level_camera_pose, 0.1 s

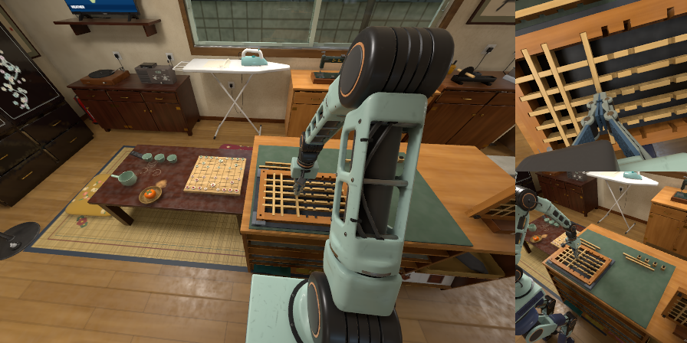R 180 637 459, 0 100 0, 100 0 -6, 0. Base. Head 5 48. Camera 695, 0 74 67, 100 0 0
R545659365500600500600500494000 B500500500 E500500

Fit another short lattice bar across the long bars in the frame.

R545657365500600500600500494020
